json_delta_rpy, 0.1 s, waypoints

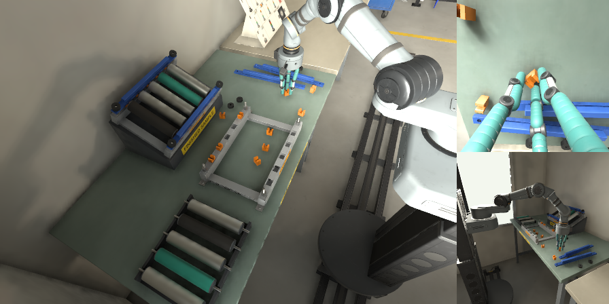R 583 -298 30, -1 -1 -100, 71 71 -1, 27. Base. Camera 329 596 799, 35 -49 -80, -88 -47 -10

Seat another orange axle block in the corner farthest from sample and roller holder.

{"arm": {"position": {"x": 0.2, "y": 0.0, "z": 1.2}, "rotation": {"roll": 0.1, "pitch": -0.1, "yaw": -0.3}}, "base": {"forward": 0.0, "left": 0.3, "turn_left": 0.0}}
